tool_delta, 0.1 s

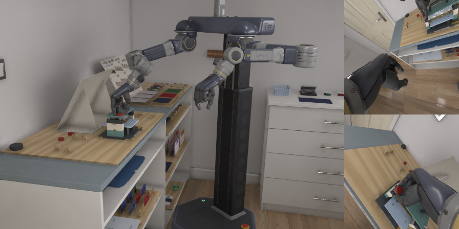R -232 431 1555, 0 100 0, -98 0 -19, 19, tips 15 24 124, 14 71 127, 6 43 74, -10 41 66, -21 39 60. L 134 360 1405, 0 100 0, 96 0 29, 12, tips 15 -28 124, 15 -66 125, 6 -44 74, -10 -40 66, -22 -39 59. Base. Camera 569, 0 27 96, 100 -1 0

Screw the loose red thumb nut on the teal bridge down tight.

R499500500500500500481t500510500i501489500m500500500r500500500l500500500 L500500500500500500501t500500500i500500500m500500500r500499499l500500500 B500500500
